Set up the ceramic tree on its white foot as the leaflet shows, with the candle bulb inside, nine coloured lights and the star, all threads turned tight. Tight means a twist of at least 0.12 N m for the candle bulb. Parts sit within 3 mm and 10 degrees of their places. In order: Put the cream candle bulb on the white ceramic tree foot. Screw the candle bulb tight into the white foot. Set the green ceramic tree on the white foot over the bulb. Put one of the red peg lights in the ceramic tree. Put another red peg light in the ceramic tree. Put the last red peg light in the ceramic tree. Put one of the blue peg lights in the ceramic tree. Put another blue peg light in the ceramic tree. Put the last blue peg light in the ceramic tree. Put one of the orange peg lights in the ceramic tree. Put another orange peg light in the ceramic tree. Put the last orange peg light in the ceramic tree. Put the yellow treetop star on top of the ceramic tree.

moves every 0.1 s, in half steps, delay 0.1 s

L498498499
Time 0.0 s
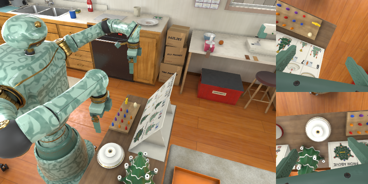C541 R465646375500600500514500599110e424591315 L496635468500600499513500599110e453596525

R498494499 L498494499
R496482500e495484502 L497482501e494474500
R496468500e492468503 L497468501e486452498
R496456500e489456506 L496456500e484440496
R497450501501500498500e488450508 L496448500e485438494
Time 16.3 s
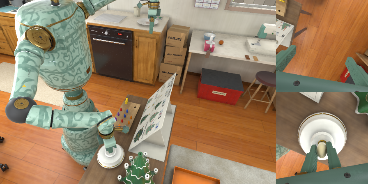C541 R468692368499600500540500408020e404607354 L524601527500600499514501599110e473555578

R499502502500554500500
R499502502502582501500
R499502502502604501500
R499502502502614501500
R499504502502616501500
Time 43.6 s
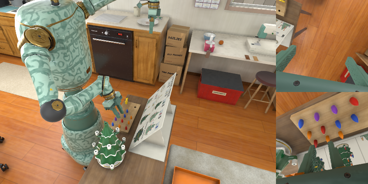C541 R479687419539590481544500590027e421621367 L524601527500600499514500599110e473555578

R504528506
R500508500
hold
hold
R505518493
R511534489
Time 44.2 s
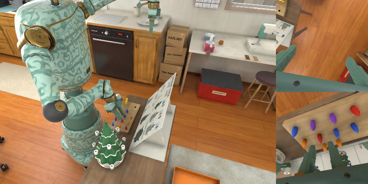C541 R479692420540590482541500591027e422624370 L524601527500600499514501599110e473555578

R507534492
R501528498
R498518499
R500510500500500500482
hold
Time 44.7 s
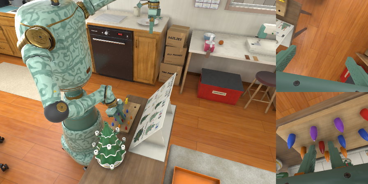C541 R481700419540590482541500591027e421627371 L524601527500600499514501599110e473555578

hold
R498500499500500500497
R498496499
R498484499500500500497
R500468500
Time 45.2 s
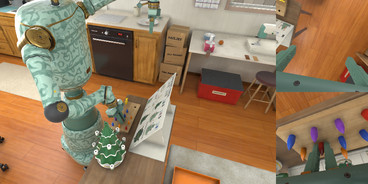C541 R481700419540590483541500591011e421627371 L524601527500600499514501599110e473555579

R500458500e506480490
R496454498
R482454486499496502500
R463460468501490503500
R440472445502482505500
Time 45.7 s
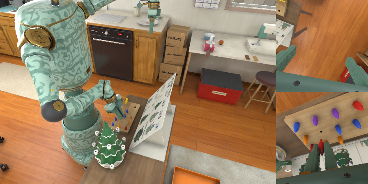C541 R479690417540590483539500592011e420622367 L524601527500600499514501599110e473555578

R421484429501476507500
R417490417501474503500
R422490410500478500500
R427482408499484497500
R429476409500488496500
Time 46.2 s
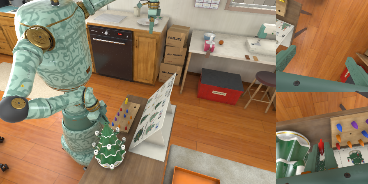C541 R460684397539592492520500598011e396602352 L524601527500600499514501599110e473555579

R440478415500492496500
R458488427500494496500
R488508445499496497500
R510520465
R514516482
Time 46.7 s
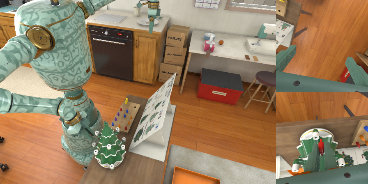C541 R447681377543590495513500599011e379583350 L523601527500600499514501599110e473555579

hold
hold
hold
R503502499
R506506496
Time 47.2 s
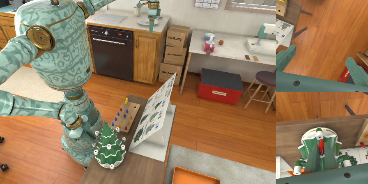C541 R448683374543590495513500599011e380584350 L524601527500600499514501599110e473555579

R503506497
R500506500
R498510499
R500514500
R499516502
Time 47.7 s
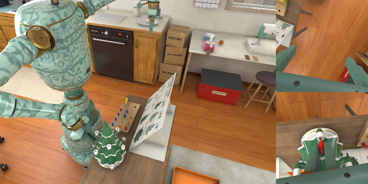C541 R449686374543590494513500599011e381586350 L524601527500600499514501599110e473555578

R497514501
R497508501
R498504499500500500511
hold
R499500502
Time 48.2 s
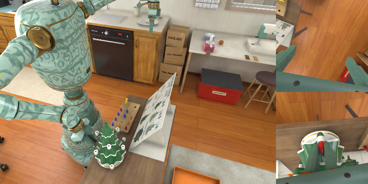C541 R449689374543590494513500599014e382588350 L524601527500600499514501599110e473555578

hold
hold
hold
R492470503500498500500
R489446511500496500505
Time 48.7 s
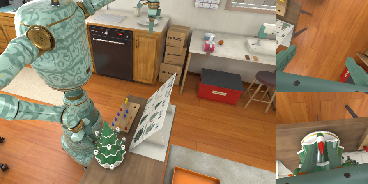C541 R449688374543590495512500599022e382588350 L524601527500600499514501599110e473555579

R498454525499492502500
R512474544501486503500
R530496570500478504500
R541512595500472504500
R545516607501470503500
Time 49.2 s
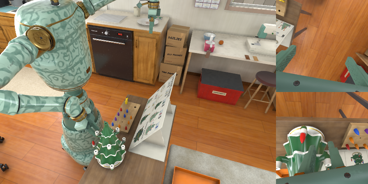C541 R452681387541591501498500600027e382587349 L524601527500600499514500599110e473555579

R545514613501468503500e576574514
R544510615499468502500
R545508613499468502500
R545508613498468504500
R545506613498468504500
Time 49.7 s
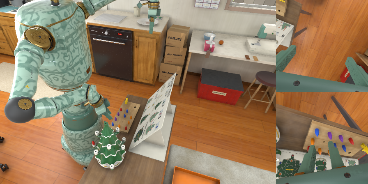C541 R465684418536592513468500595027e403607354 L524601527500600500514500599110e473555578

R544510609499468502500
R539518596500472500500
R527530567500480500500
R515534536500490500500e529520529
R506524513
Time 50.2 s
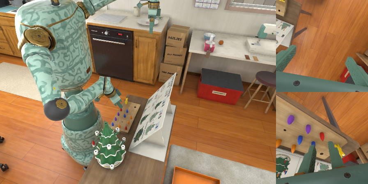C541 R475690442530593520446500584027e424621369 L524601527500600499514501599110e473555578

R501508503
hold
hold
hold
R504516500
R510534502
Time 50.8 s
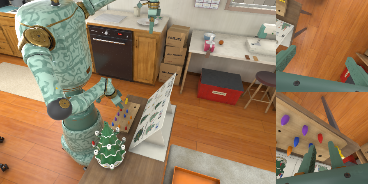C541 R476693443531593520445500584027e426622371 L524601527500600499514501599110e473555578

R507536503
R501528503
R498518499
R498508499500500500482
hold
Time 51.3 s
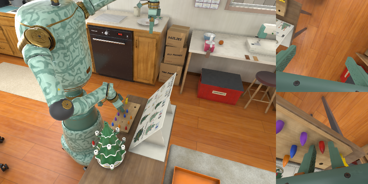C541 R477700443530593520445500584027e426626373 L524601527500600499514501599110e473555578

R500500500
R500500500500498500497
R500498500
R500486500500500500497
R500468500
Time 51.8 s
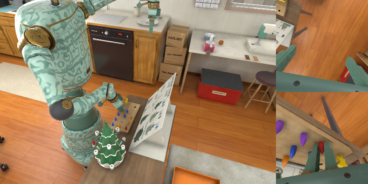C541 R477700443530593521445499583011e426626373 L524601527500600499514501599110e473555578

R498456499
R500452496
R507452477498498506500
R516454455494496510500
R525462424487494516500
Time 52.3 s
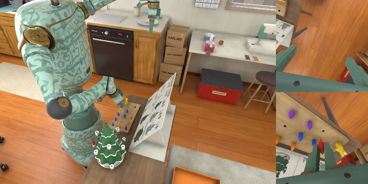C541 R478688440528594519444499583011e427620370 L524601527500600499514501599110e473555578

R532470399485490520500
R538470390485488520500
R539468388486486518500
R540466391488486514500
R540464395489484511500
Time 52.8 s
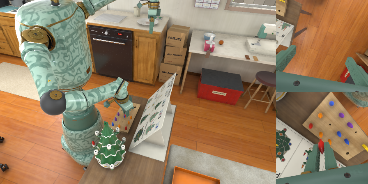C541 R488679412509599509435499576011e428607364 L524601527500600499514501599110e473555578

R541462394490482509500
R541462394491482507500
R535464391494478504500
R525470389496474500500
R507482386502468496500
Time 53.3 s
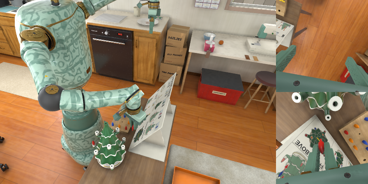C541 R498669382501600504422498563011e429600362 L524601527500600499514501599110e473555579

R489494390507464494500
R467508400510462491500
R453518414515460489500
R441526428519460490500
R434532439521460491500
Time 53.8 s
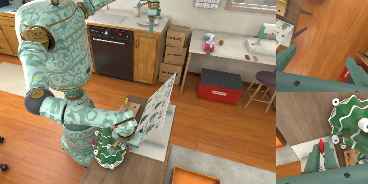C541 R491670356504598517405499531011e420600358 L524601527500600499514501599110e473555579

R432540449524462495500
R433546462523464496500
R447544487516474498500
R465538507507484499500e494510500
R484520508
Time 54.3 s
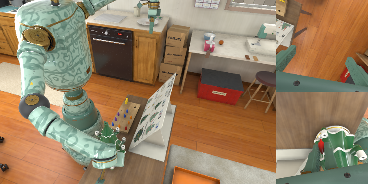C541 R475682346500593537400500501011e414606357 L524601527500600499514501599110e473555579

R494506504500498500500
R499500502
hold
hold
hold
R498502504
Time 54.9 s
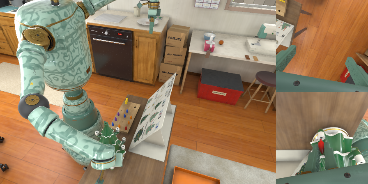C541 R474684347499593537400500499011e413606357 L524601527500600499514501599110e473555578

R498508506
R497512503
R497514501
R500514500
R500512500
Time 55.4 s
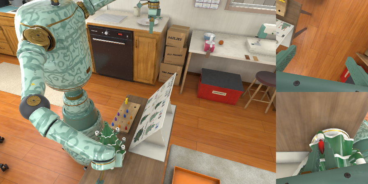C541 R473687348499593537400500499011e414607357 L524601527500600499514501599110e473555578

R500508500
R498506499500500500511
hold
hold
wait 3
R508466497496502500500
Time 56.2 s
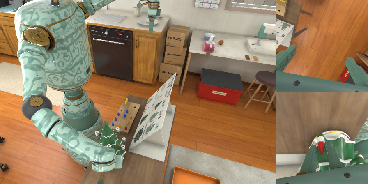C541 R473688348499593537400500499022e415608358 L524601527500600499514501599110e473555579

R521432496491504501505
R548420504480508501500
R572422520469512502500
R578426542462518504500
R565434563462524504500
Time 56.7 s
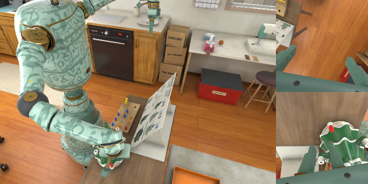C541 R483673349500597522400499505027e416601356 L523601527500600500514500599110e473555579

R529442583470528505500
R494448599476534505500
R473466608480536507500
R465490613484536508500e529482509
R473524608482536512500e553502528
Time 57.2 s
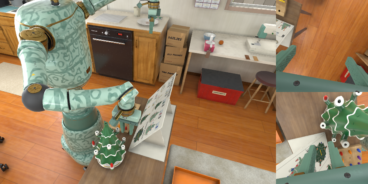C541 R489658372498600493406500533027e421595357 L524601527500600500514500599110e473555578

R485554600479534515500e576520548
R495580591478530517500
R501590578478528517500
R502594565480524518500
R502594555483520515500
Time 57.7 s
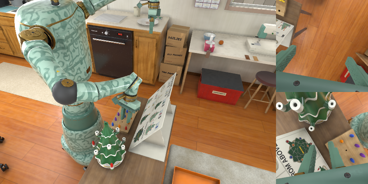C541 R486674398481595475420500560027e441600371 L524601527500600500514500599110e473555578

R498580536490514509500
R495560517496506505500
R496532505499502502500
hold
R500500500
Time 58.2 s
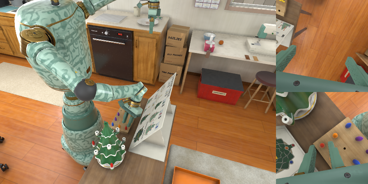C541 R486692407469590469427499568027e450611387 L524601527500600499514500599110e473555578

hold
R498502499
R496514494
R491528490
R494532493
R499528497
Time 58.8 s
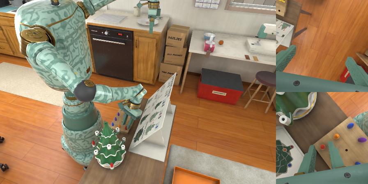C541 R485696406470590469427499568027e449613387 L524601527500600499514501599110e473555579

R500520500
R498510499
hold
hold
hold
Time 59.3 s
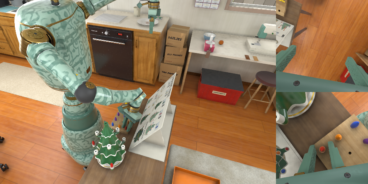C541 R485700405470590469427499568027e448616388 L524601527500600499514501599110e473555579

R500498500500500500482
hold
hold
R500500500500500500497
hold
hold
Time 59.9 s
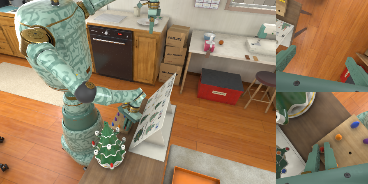C541 R485700405470590469427499568011e448616388 L524601527500600499514501599110e473555579

R499492502
R497476501
R498462499
R500454500
R501452492500502500500
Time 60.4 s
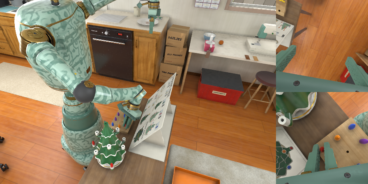C541 R485694405470590469427499568011e448613386 L524601527500600499514501599110e473555579

R503450476500508500500
R508454454499512502500
R512462434499518502500
R513470432500518500500
R509476445500514500500
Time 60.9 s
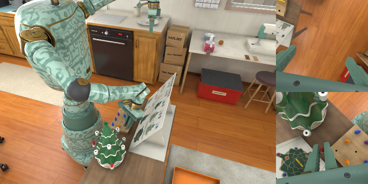C541 R487683394466590472435499576011e447606379 L524601527500600499514501599110e473555579

R499488459500508500500
R483512463498504499500
R478522474
hold
R498502499
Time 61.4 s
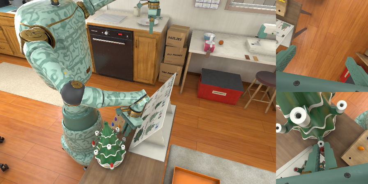C541 R485683384465590474439500579011e443605375 L524601527500600499514501599110e473555579

hold
hold
R491502490
R486504481
R491504485
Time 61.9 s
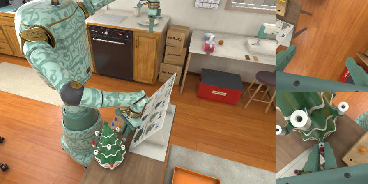C541 R484684382465590474439500579011e442605374 L524601527500600499514501599110e473555579

R497506497
R499510502
R499514502
R500514500
R500512500
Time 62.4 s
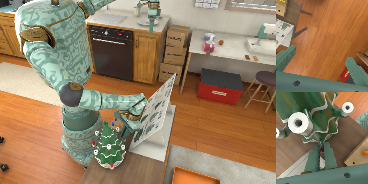C541 R484687381465590474439500579011e441606374 L524601527500600499514501599110e473555579

R500508500
R500504500500500500511
hold
hold
hold
